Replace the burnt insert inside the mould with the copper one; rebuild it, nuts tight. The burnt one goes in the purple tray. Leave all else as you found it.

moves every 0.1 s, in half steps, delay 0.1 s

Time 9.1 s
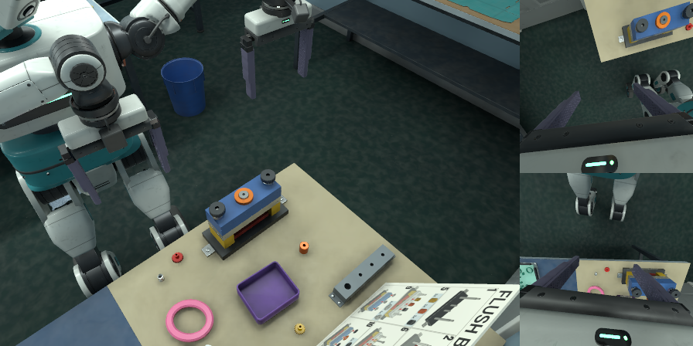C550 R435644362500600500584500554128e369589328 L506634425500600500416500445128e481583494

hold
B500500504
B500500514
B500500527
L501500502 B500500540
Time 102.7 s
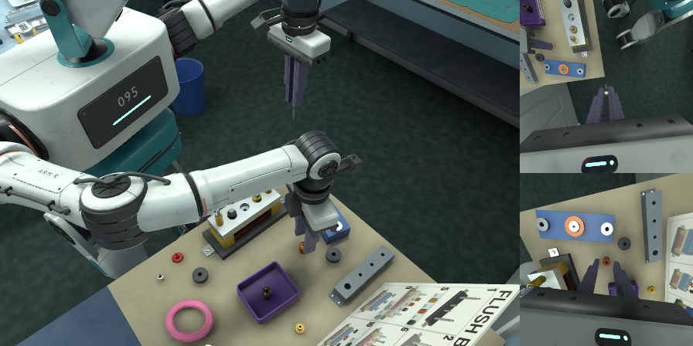C550 R519679350500600500534500406034e450607321 L515639415500600500436500577010e513596486

hold
hold
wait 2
R500512500
R500524500
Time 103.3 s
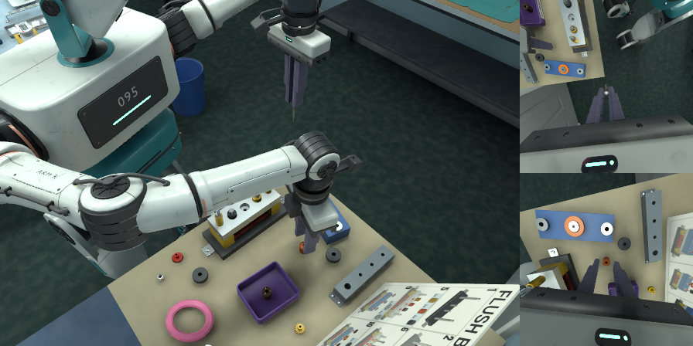C550 R519680350501600500534499406034e450607321 L515639415500600500436500577010e513596486

R500528500
R500522500
R500512500
hold
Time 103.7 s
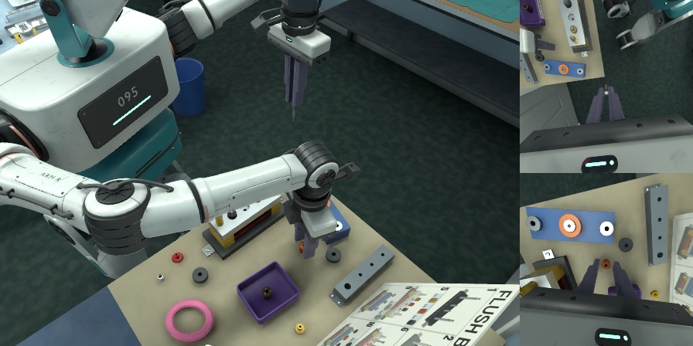C550 R519685350500600500534499406034e450609321 L515639415500600500436500577010e513596486

hold
R500500500502500501478
hold
hold
hold
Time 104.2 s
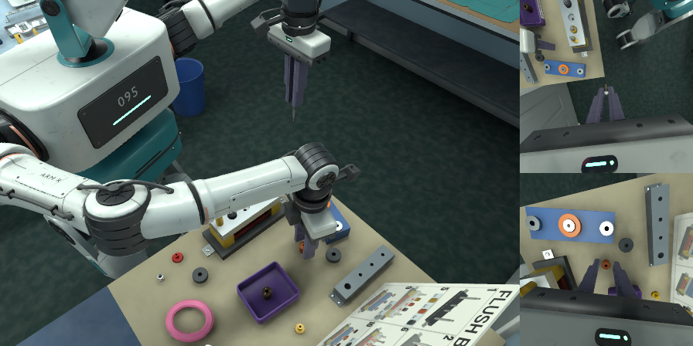C550 R519685350500600500534500406025e450610320 L515639415500600500436500577010e513596486

hold
hold
hold
R500500500500500500490
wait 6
R500482500
R499460502
R495432503498498499500
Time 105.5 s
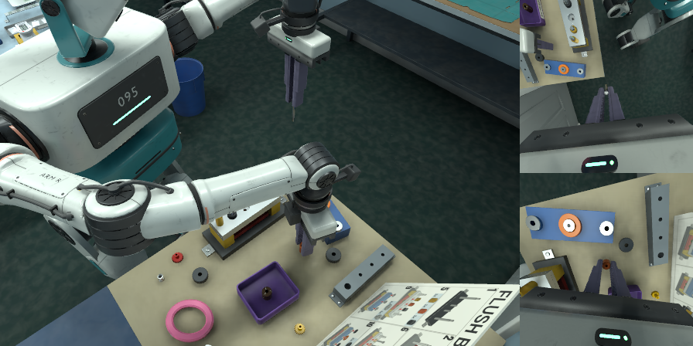C550 R519684350500600500534500406019e450609320 L515639415500600500436500577010e513596486

R491414503498496501500
R478404510499490502500
R465404519502486501500
R451410525500480500500
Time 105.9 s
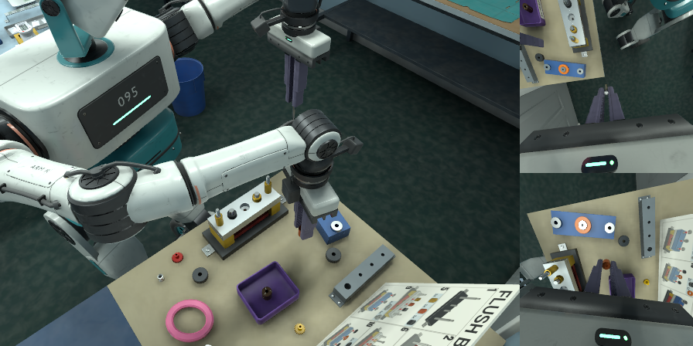C550 R517666351500600500537500407019e448600320 L515639415500600500436500577010e513596486

R438424532499476502500
R425450540501476502500
R416476542501478502500
R418504542501480502500
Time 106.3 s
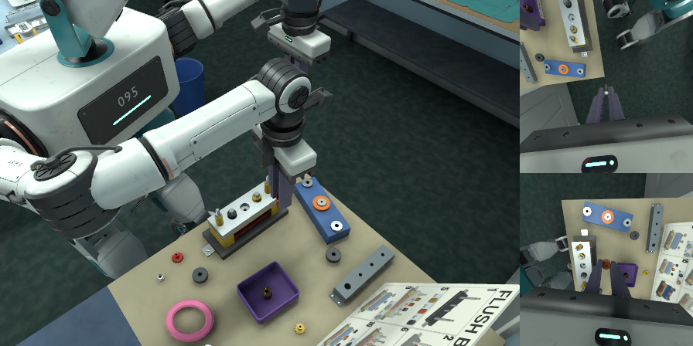C550 R504650358501600500552499415019e442591315 L515639415500600500436500577010e513596486

R428530539501482502500
R450558527501488502500e493514481
R471574514501492502500
R488564507
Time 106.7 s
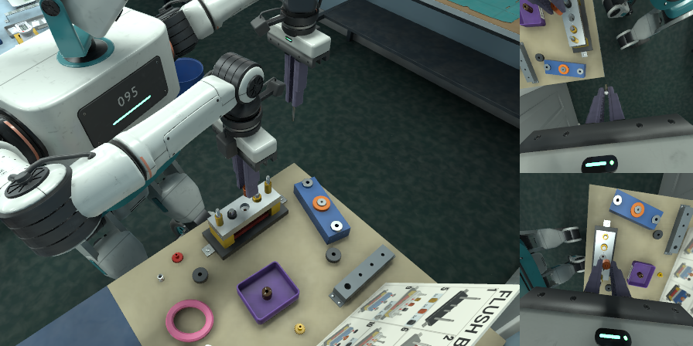C550 R489656365501600500563499422019e438591310 L515639415500600500436500577010e513596486

R497546503500500500500
R500522500
R500508500
hold
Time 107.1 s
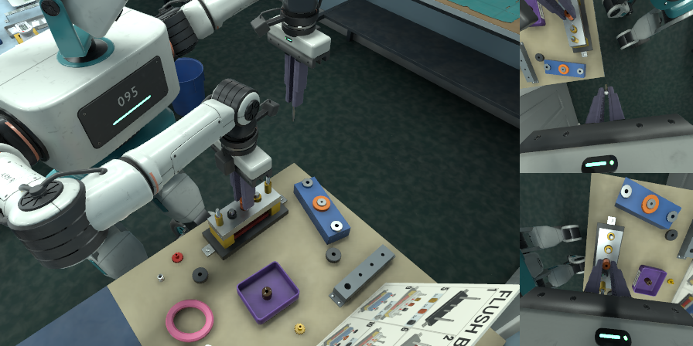C550 R487666366500600500564500423019e440595309 L515639415500600500436500577010e513596486

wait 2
R500502500
R500506500
R500510500
R500510500
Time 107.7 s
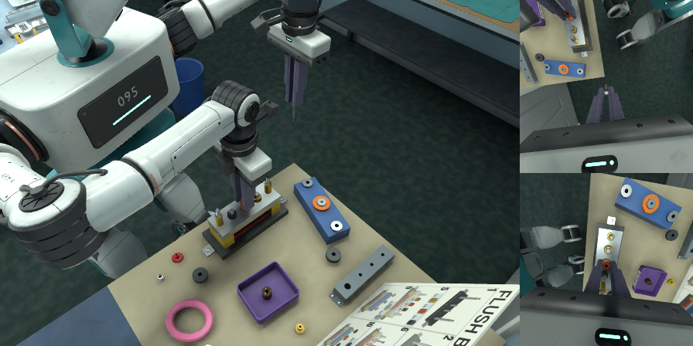C550 R488667366500600500564500423019e440596309 L515639415500600500436500577010e513596486

R500510500
R500510500
R500510500
R500508500
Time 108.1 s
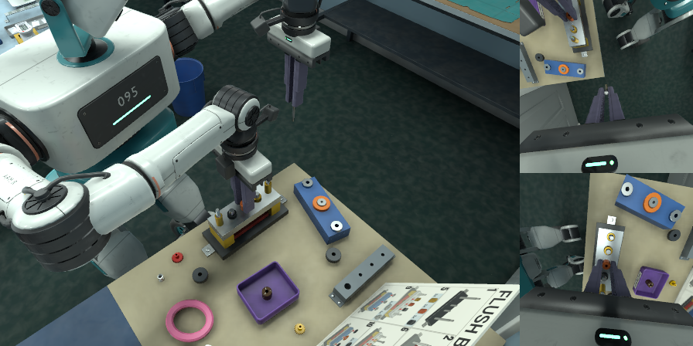C550 R488669366500600500564500423019e440597308 L515639415500600500436500577010e513596486

hold
R500502500
hold
hold
R500502500500500500513
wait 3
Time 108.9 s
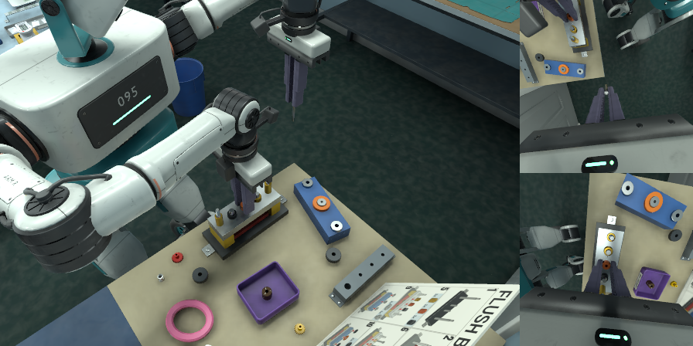C550 R488670366500600500564500423019e440597308 L515639415500600500436500577010e513596486

hold
hold
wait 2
R500482500
R500462500500498500500
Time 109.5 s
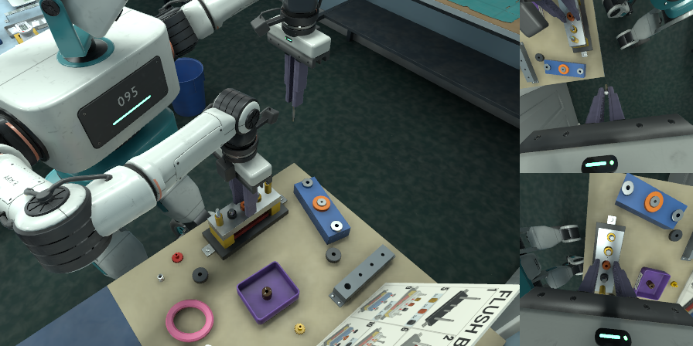C550 R487670366500600500564500423032e440597308 L515639415500600500436500577010e513596486

R497442497500492500500
R492430491500484500515
R485438481500462500500
R478456470500438500500
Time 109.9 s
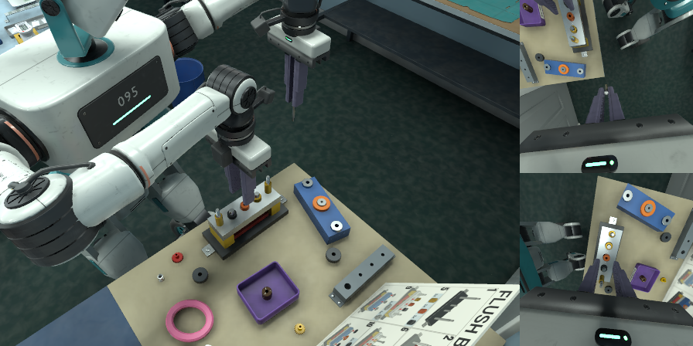C550 R486656364501600500575499434032e437591307 L515639415500600500436500577010e513596486

R470478460499420502500
R466494454499408502500
R464500454500404500500
R464500454500404500500e462518459 L499500498
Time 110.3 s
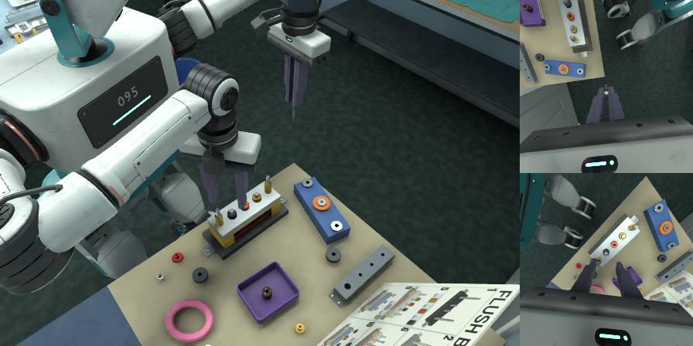C550 R480653356500600500599500485047e432594301 L515639415500600500436500577010e513596486

R464500454499404502500 L490500484
R462500453499402502500 L479500465
R462502453499402502500 L466500440
R464500454498404501500 L455500420
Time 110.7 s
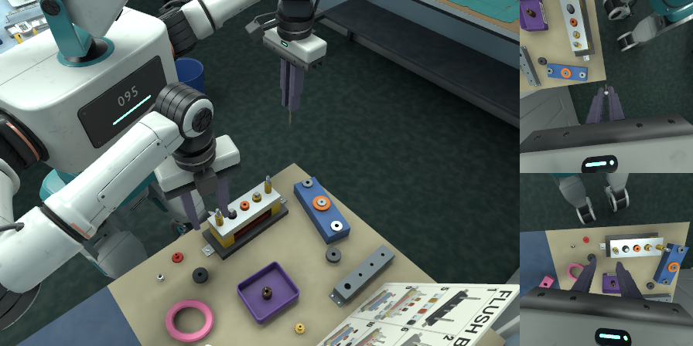C550 R472653346500600501584499555047e423599292 L512639410500600500436500577010e515594483

R464500454498404499500e452504471 L450500410e511468414
R464500454500404500500e445494473 L447500407e504466405
R465500456499410502500e453504477 L445498406e498470403
R470500460499418502500e462516480 L445502404e492476402
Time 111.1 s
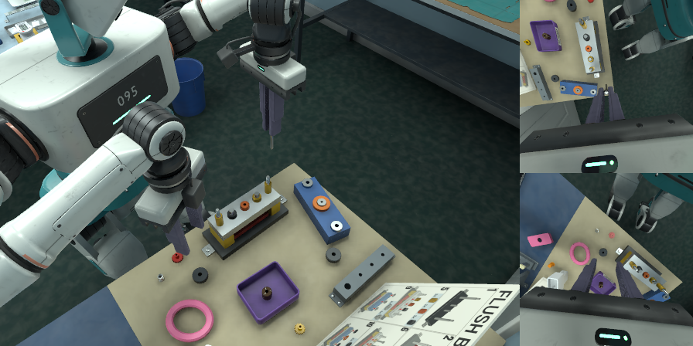C550 R464653336501600500527499596047e412601285 L501639390500600501436499577010e517588464

R478500470499438502500 L447506405e487482404
R485500481500460500500 L451516412e485490410
R492500491500480500500 L463538435
R499500498 L475556457
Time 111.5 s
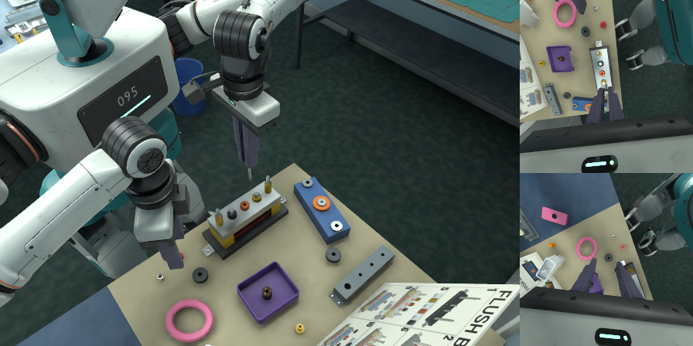C550 R459653330500600501486499599047e405604281 L490641370500600501436500577010e514583442

L488556478
L496544493
L500524500
hold
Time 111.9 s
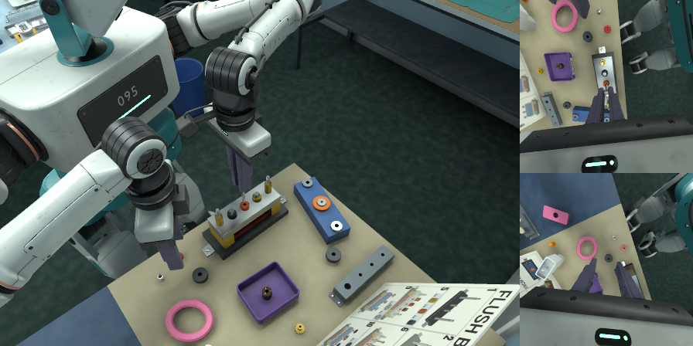C550 R459653330500600500485500599047e405604281 L487652366500600500436500577010e515588436

hold
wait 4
L500504500
L502510501
L502514501
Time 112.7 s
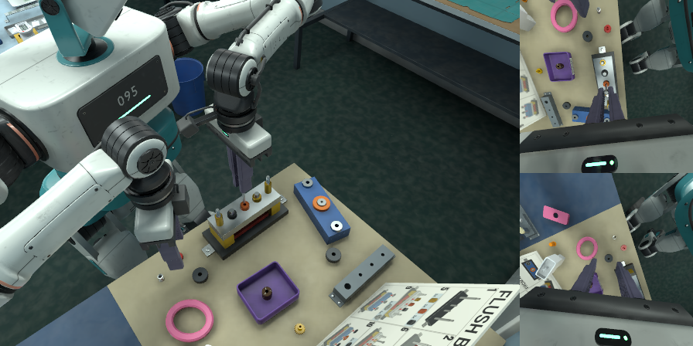C550 R459653330500600500485500599047e405604281 L487653366500600500436500577010e515588436

L500512500
hold
hold
hold
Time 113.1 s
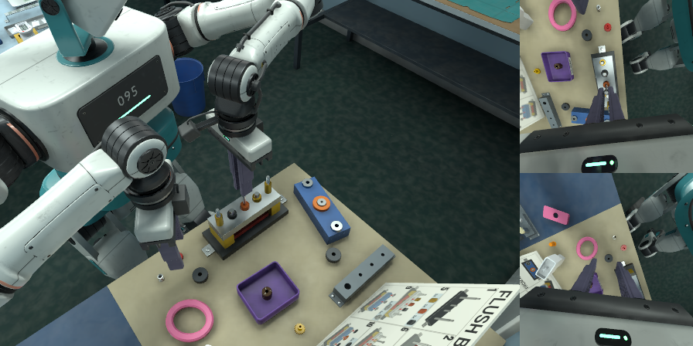C550 R459653330500600500485500599047e405604281 L488655366500600500436500577010e516590436

L500518500
L500536500e502510499
L500546500
L500546500
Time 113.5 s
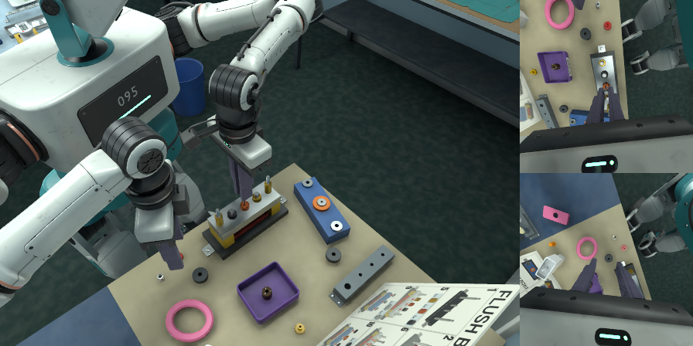C550 R459653330500600500485500599047e405604281 L488660366500600500436500577010e516591436

L500540500
L500528500
L500512500
L500504500
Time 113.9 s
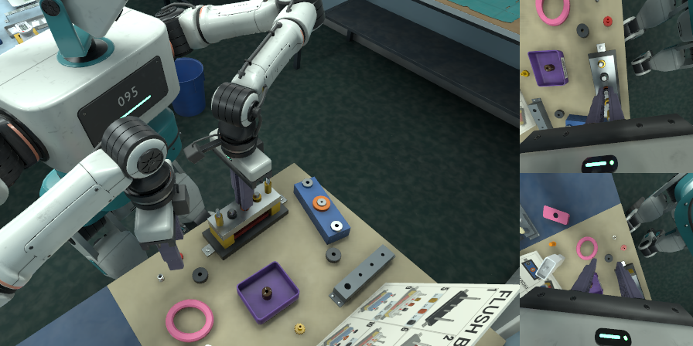C550 R459653330500600500485500599047e405604281 L488667366500600500436500577010e517595435

hold
hold
L500502500500500500514
hold
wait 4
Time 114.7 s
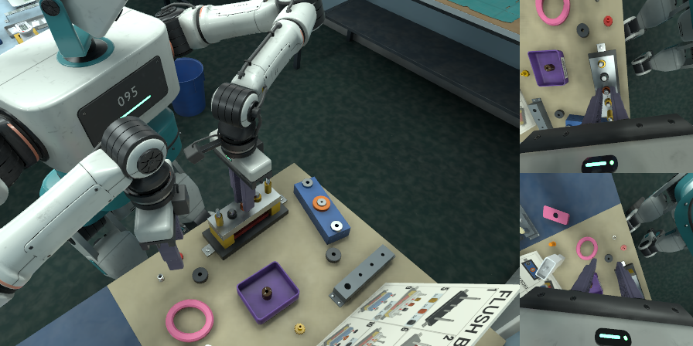C550 R459653330500600500485500599047e405604281 L488668366500600500436500577024e517595435

hold
hold
L500480500
L502460501500498500500
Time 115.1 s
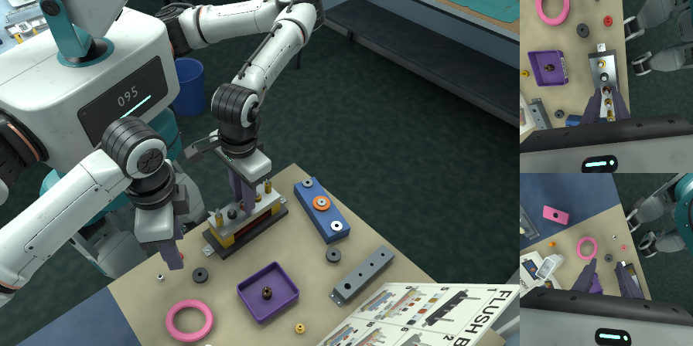C550 R459653330500600500485500599047e405604281 L488668366500600500436500577024e517595435

L514442502500492500500
L532436505500482500540e494468521
L559450512500466500540e497474530
L583472515502452501540
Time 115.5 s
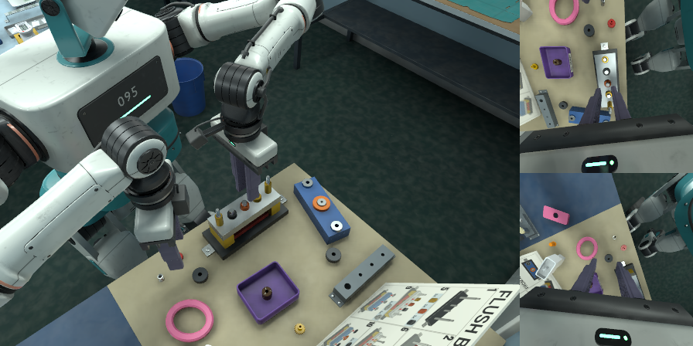C550 R459653330500600500485500599047e405604281 L491656367500600500431501572024e516590438

L597488517500442500540
L605498519500438500540
L605504519500436500528
L601512518501436498500e505506518
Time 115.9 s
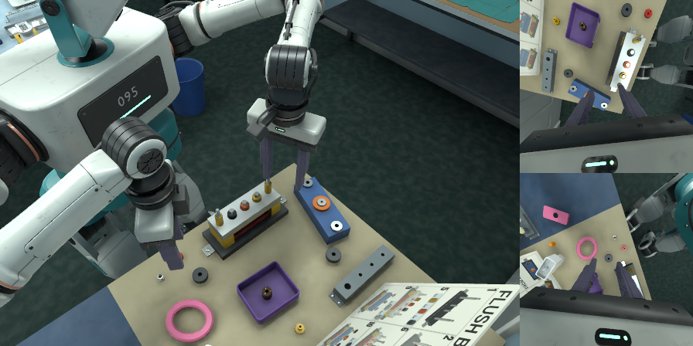C550 R459653330500600500485500599047e405604281 L511652371500600500408500538065e518590445

L583532515501434498500e505508512
L559552512501434498500e507516506
L532574505501440498500e510528503
L512580502498448499500e510530501
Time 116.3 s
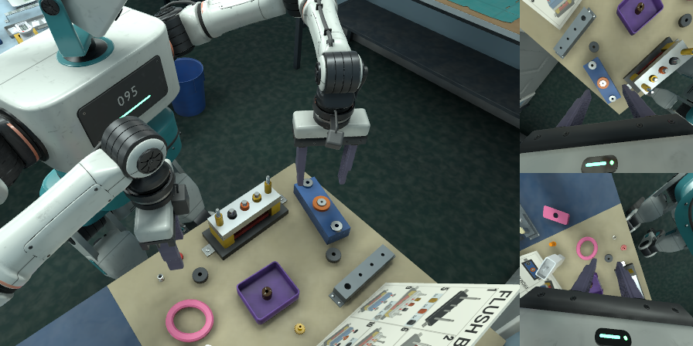C550 R459653330500600500485500599047e405604281 L529659374500600501401500489075e519593448

L502566501498462499500e506520500
L500542500500474500500e504516499
L498520499500488500500e502508499
hold
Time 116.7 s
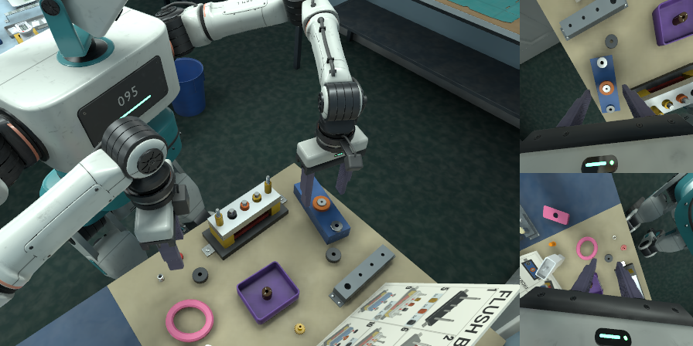C550 R459653330500600500485500599047e405604281 L531673374500600500409500459075e521598448

hold
hold
hold
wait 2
L500514500
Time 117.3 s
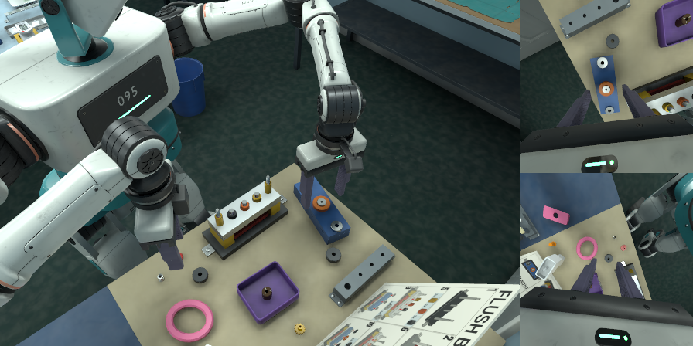C550 R459653330500600500485500599047e405604281 L531674374500600500409500458075e521598448

L501528498
L502542501
L502548501
L500542500
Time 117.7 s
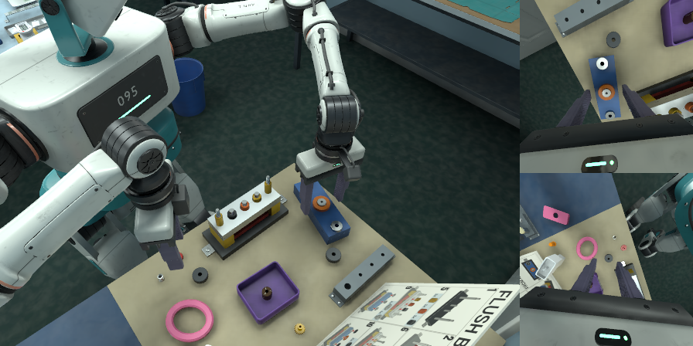C550 R459653330500600500485500599047e405604281 L531681374500600500409500458075e521601448

L498530499
L498516499
hold
hold
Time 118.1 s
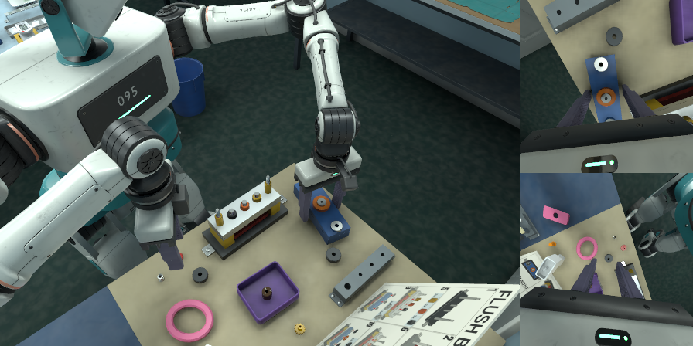C550 R459653330500600500485500599047e405604281 L531686374500600500409500458075e522604447

L502498501500500500469
hold
hold
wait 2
L500500500
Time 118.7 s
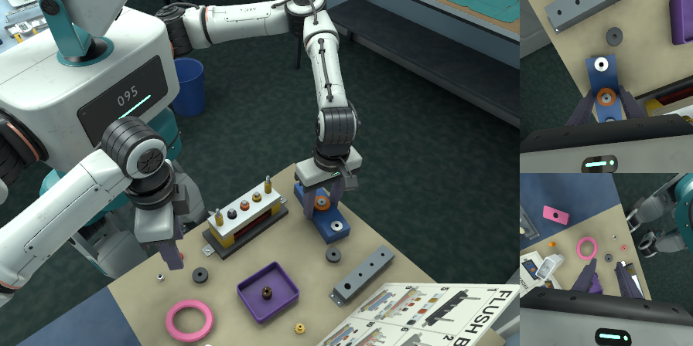C550 R459653330500600500485500599047e405604281 L531686374500600500409500458056e522604447

hold
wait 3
L500486500
L500468500
L501442498e493468502
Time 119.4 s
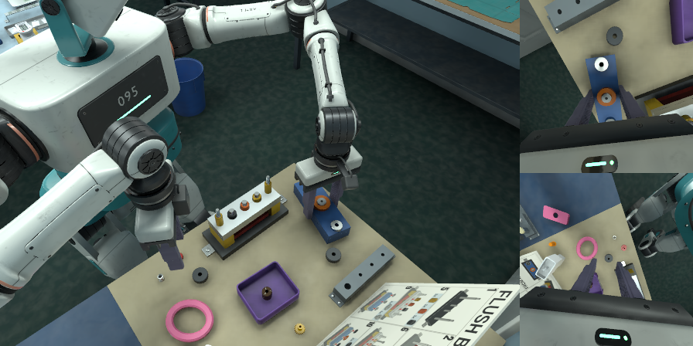C550 R460653330500600500485500599047e405604281 L531685375499600501409500458056e522604447

L499422498
L501416498
L501418498
L498422499
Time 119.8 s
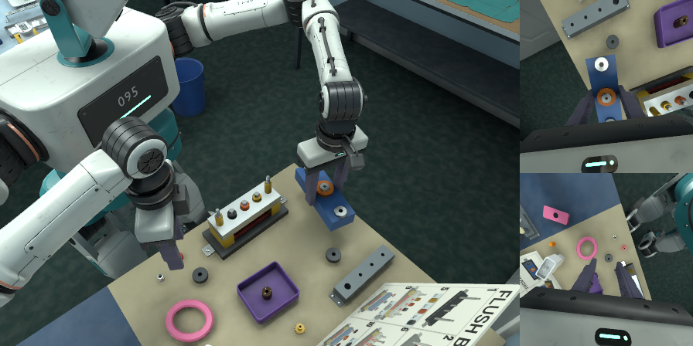C550 R459653330500600500485500599047e405604281 L531670374499600500409500458056e521597448

L496422499501502498500
L486426498501512498500e488466498
L475434494500522500500e488468498
L455452491500538500500e491478495
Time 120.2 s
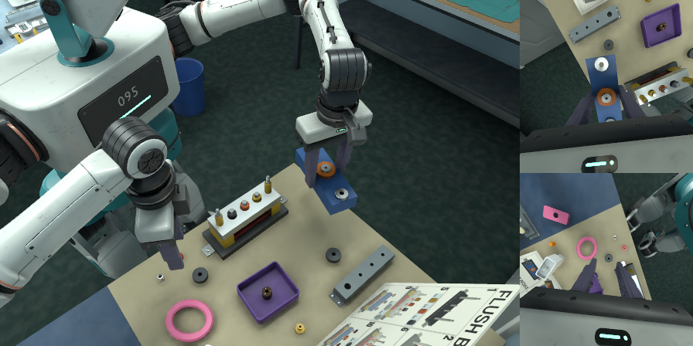C550 R459653330500600500485500599047e405604281 L529655374500600500407500464056e519591448

L436472489500554500500e493486494
L417484485500572500500e495492490
L405488484500582500500e495494482
L401490483500586500500e494496473
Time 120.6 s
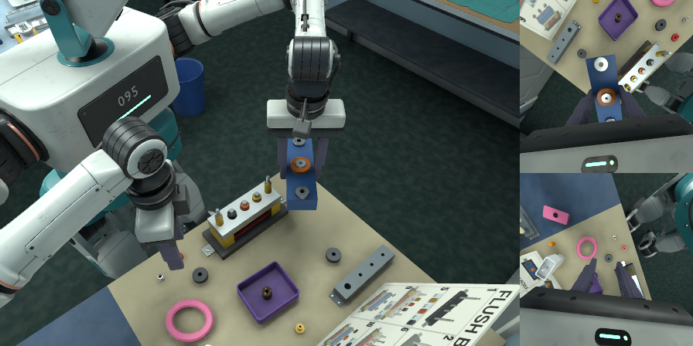C550 R459653330500600500485500599047e405604281 L514650371500600500400500509056e517588446

L405492484500582500500e493496469
L417492485499572502500e493496469
L431492487499560502500e492498470
L448496491500544500500e494500477
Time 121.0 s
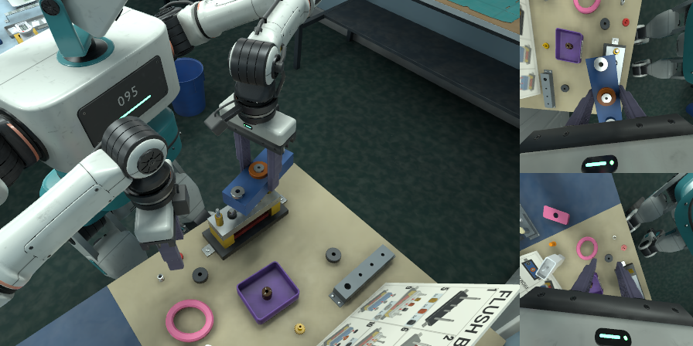C550 R459653330500600500485500599047e405604281 L494649367500600500423500563056e516587440

L464502493500528500500e497502482
L482508497499514502500e500504492
L494516500500506500500e503508497
L500524500500502500500e504510499
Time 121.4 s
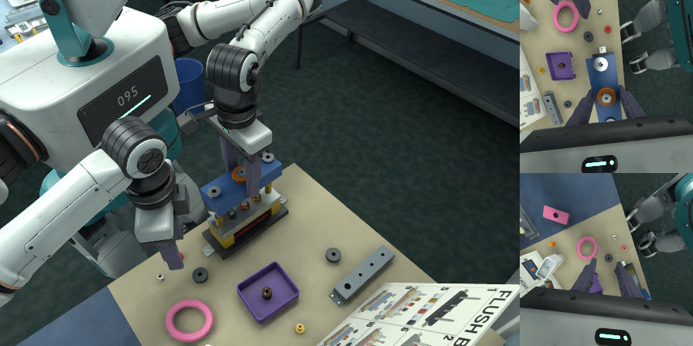C550 R459653330500600500485500599047e405604281 L488651366500600500436500577056e515588436

L500528500e504512499
L500526500e504512499
L500520500e502510499
L500508500e501504498
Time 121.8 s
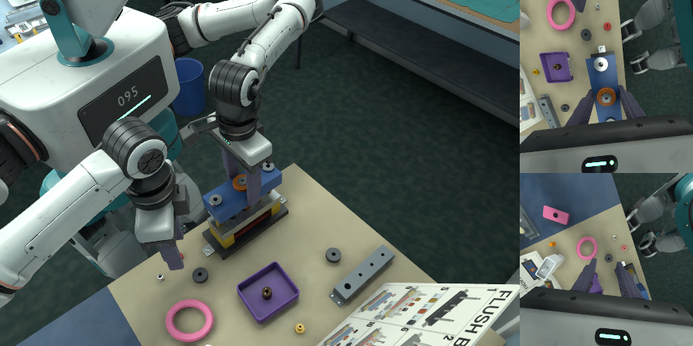C550 R459653330500600500485500599047e405604281 L488658366500600500436500577056e516591436

hold
hold
hold
L498496499
L498500499
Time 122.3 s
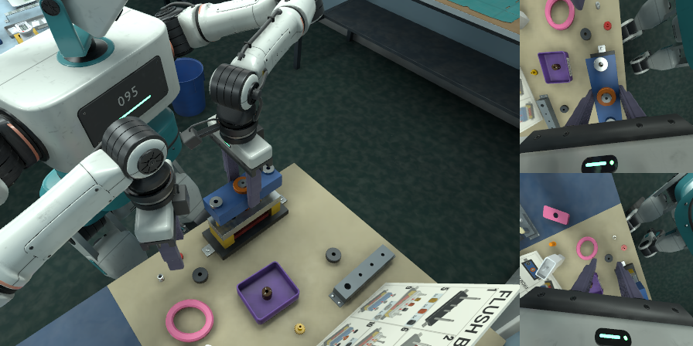C550 R459653330500600500485500599047e405604281 L488659366500600500436500577056e516591436

L498504499
L499506502
L499506502
L500506500
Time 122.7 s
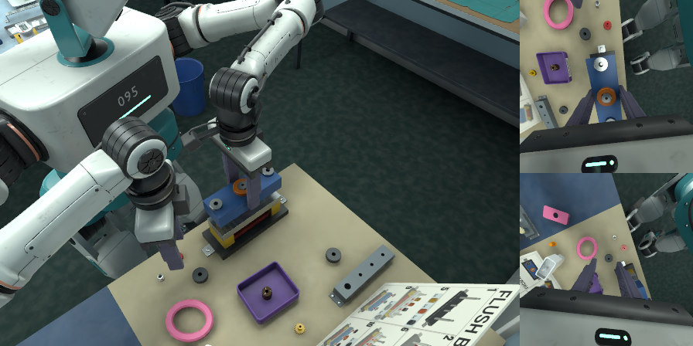C550 R459653330500600500485500599047e405604281 L488661366500600500436500577056e517592436

L500506500
L500506500
L500506500
L500506500
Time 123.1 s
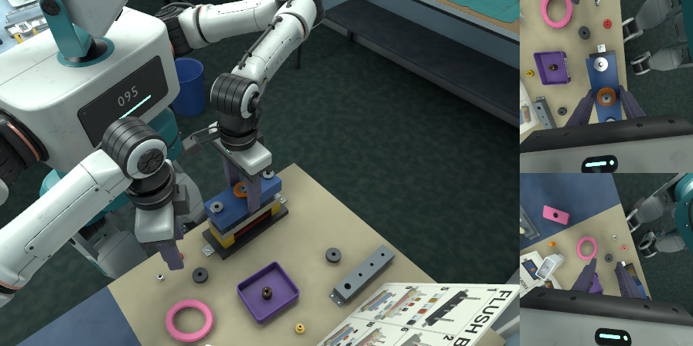C550 R459653330500600500485500599047e405604281 L488663366500600500436500577056e517594435

L498506499
L500504500
L500504500
L500506500
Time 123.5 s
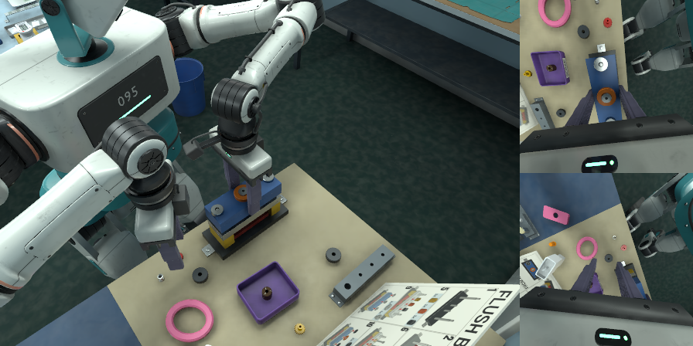C550 R459653330500600500485500599047e405604281 L488665366500600500436500577056e517595435

L498506499
L498506499
L499504502
L499502502
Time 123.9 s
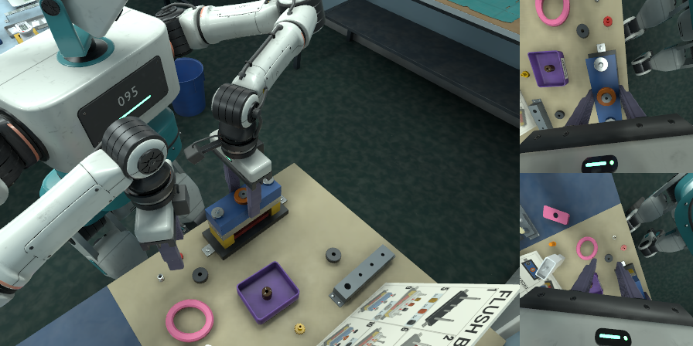C550 R459653330500600500485500599047e405604281 L488668366500600500436500577056e518596435

hold
hold
L500494500
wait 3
L500500500500500500520
hold
hold
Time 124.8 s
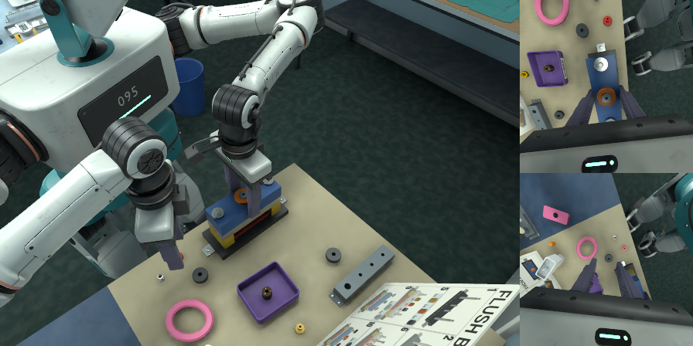C550 R459653330500600500485500599047e405604281 L488668366500600500436500577056e518596435

hold
hold
hold
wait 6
R503516503500494500500 L500484500
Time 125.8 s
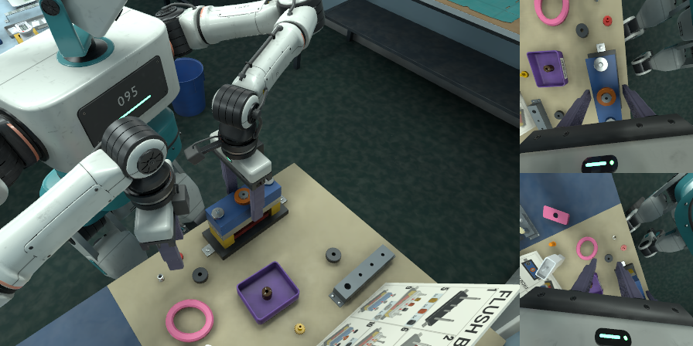C550 R459653330500600500485500599047e405604281 L488668366500600500436500577076e518596435

R507538506500488500500 L500466500500498500500
R512564510500482500500 L502446499
R515582511498476499500 L506434500500494500470
R519590512500474500500 L523444499500482500500
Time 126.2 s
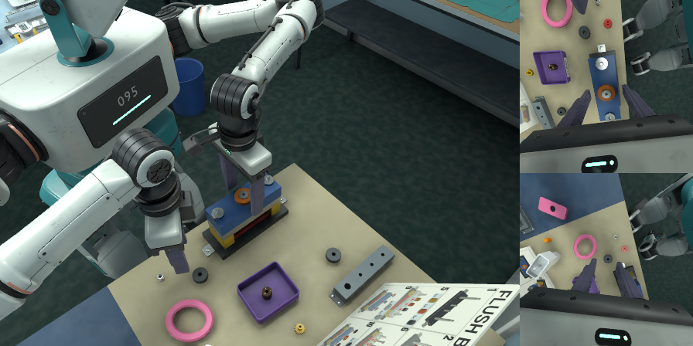C550 R461661331500600500477500597047e407609281 L488661366500600500436500577076e517594435

R517584513500476500500 L543466496500466500500e495480511
R514566510501482498500 L565486492500446500500e498488512
R508544507501488498500 L584496492500430500500e502496513
R505520504 L597500492500422500500e502500507
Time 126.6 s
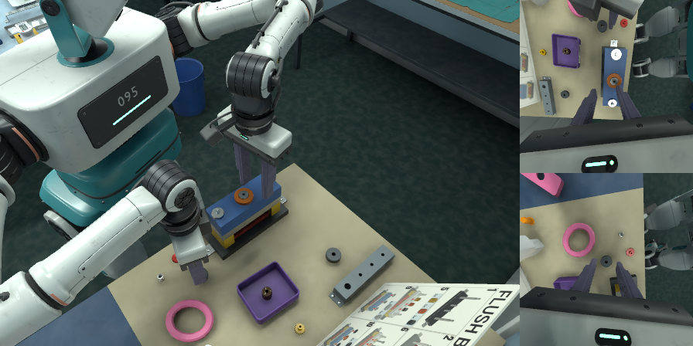C550 R464679334500600500460500591047e411618282 L499653365500600500415500552046e516590439

R502506501500498500500 L601500491500418500500e500500500
L602500489500418500500
L599500490501420498500
L588500491501428498500
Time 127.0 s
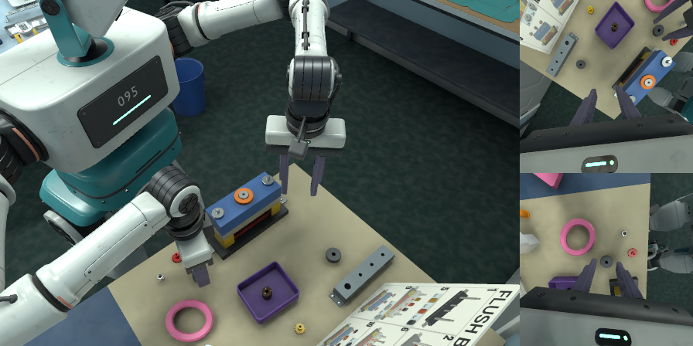C550 R465681334500600500458500591047e411619282 L518653363499600500400499500046e517590438

L575500493501438498500
L554502495499456498500
L535502496499472498500
L518498497501486498500
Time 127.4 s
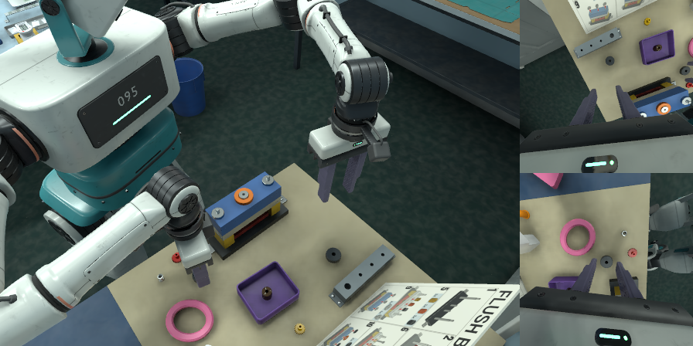C550 R465681334500600500458500591047e411619282 L535653362499600500411499455046e516592434

hold
hold
hold
R500510500 L500500500
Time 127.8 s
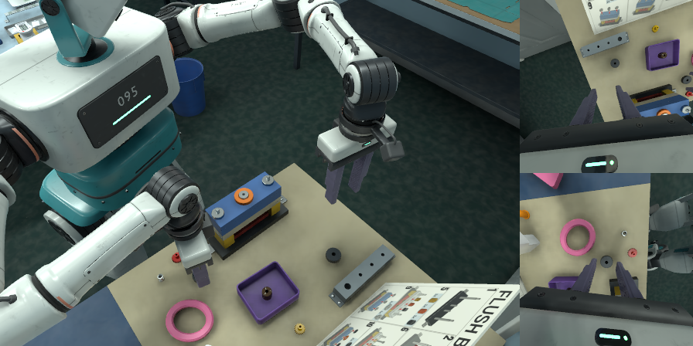C550 R465681334500600500458500591047e411619282 L537653362500600501414500450046e516592433

R498520501
R498522501
R498518499
R500518500
